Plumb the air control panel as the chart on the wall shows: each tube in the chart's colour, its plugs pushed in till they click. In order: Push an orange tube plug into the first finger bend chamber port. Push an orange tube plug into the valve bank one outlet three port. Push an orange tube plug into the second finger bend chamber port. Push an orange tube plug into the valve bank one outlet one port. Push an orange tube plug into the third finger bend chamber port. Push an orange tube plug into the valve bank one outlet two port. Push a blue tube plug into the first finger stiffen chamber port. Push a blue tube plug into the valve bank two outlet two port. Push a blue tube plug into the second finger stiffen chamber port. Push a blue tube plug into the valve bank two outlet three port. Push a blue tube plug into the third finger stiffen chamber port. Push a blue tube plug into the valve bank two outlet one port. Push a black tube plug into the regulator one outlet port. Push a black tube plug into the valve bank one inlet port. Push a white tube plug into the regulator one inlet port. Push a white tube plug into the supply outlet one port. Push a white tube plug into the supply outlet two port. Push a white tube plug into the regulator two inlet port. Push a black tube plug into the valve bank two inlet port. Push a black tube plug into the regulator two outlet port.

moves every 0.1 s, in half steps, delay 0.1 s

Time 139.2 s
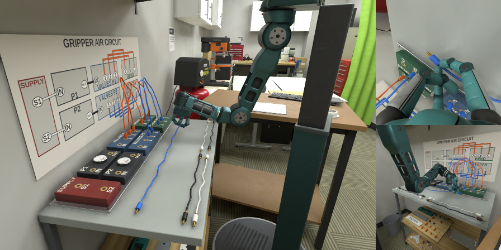C521 R489604535481588543468536413015t500529605i510506650m493504649e558576488

R531482553466512538500
R525486554466516538500
R520486555466518538500
R515486555468518536500
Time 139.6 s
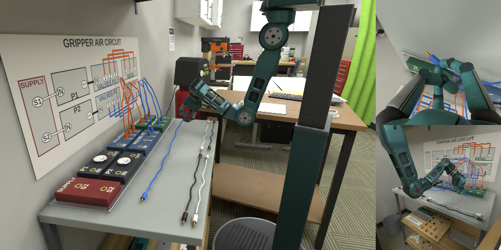C521 R496600547456587521453498412015t500529605i510506650m493504649e567578494

R510484556468518536500
R504486554466520535500
R498488552464522534500
R492490550465524532500
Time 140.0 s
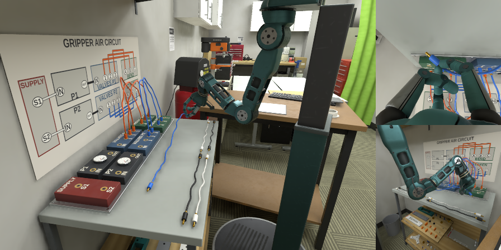C521 R497597558436577508446464424015t500529605i510506650m494504649e566577501

R486492551467526530500
R479494554465526529500
R471496553463528528500
R459496545464530526500
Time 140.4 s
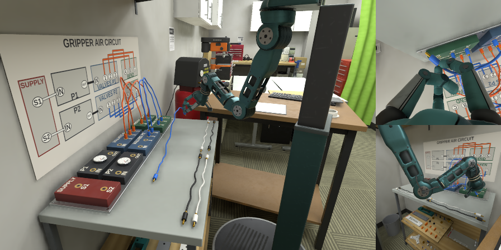C521 R494595568423564504445438444015t500529605i510506650m494504649e565575508

R450494533466532525500
R439490518467534523500
R428486501466534520500
R420492485471530517500
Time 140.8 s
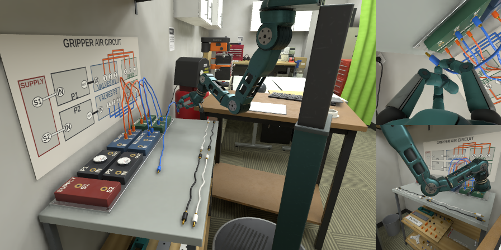C521 R481593575413549509450416479015t500529605i510506650m494504649e559570516

R422502479476524513500
R439514482484516509500
R461520492
R482516497499502502500
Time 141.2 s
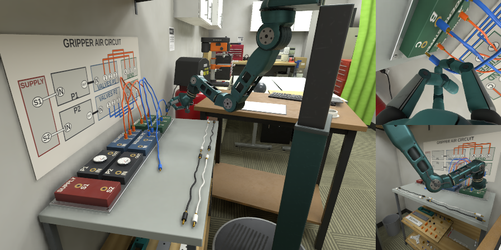C521 R466594572411544516456410500015t500529605i510506650m494504649e553569516

hold
hold
hold
hold
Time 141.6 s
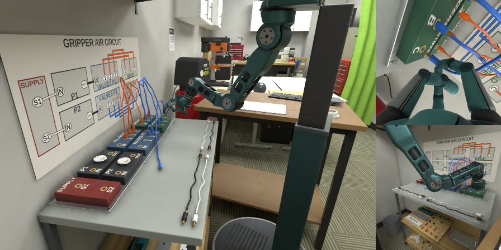C521 R465595572411543516456410500015t500529605i510506650m494504649e553569516

R498508499500500507500
R500514500500498514500
R503516500
R502512501
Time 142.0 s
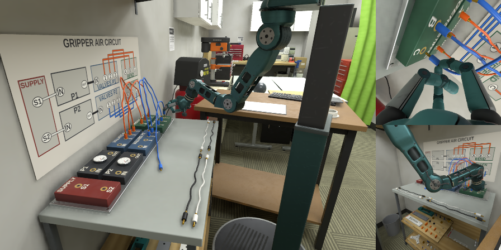C521 R465597572409539515461408500015t500529605i510506650m494504649e555570515

R500514500
R500518500
R501522498
R501526498
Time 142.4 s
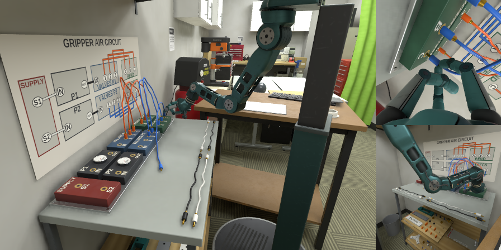C521 R465600572408537515462407499015t500529605i510506650m493504649e555570515

R501532498
R501534498
R502536497
R501536498
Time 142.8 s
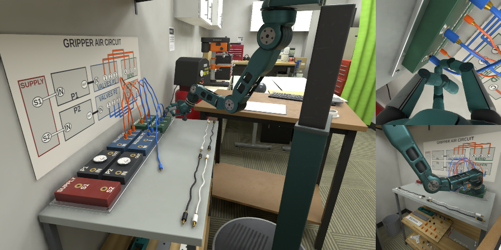C521 R465602572408536516464407499016t500529605i510506650m493504649e556570514

hold
R500530497
R500510497
R500494497
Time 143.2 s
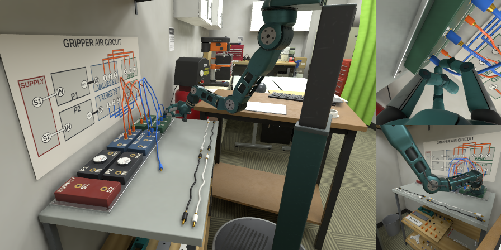C521 R465603572408535516465406498016t500529605i510506650m493504649e556570515

R500490497498500496500
hold
R501492498
hold
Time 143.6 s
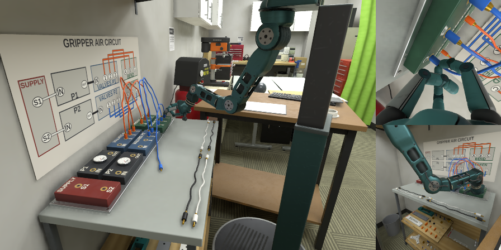C521 R465602572409538515462408500015t500529605i510506650m493504649e556570514

hold
Rt500500502i509505499m490506500
Rm491505499
Ri509505499m491505499
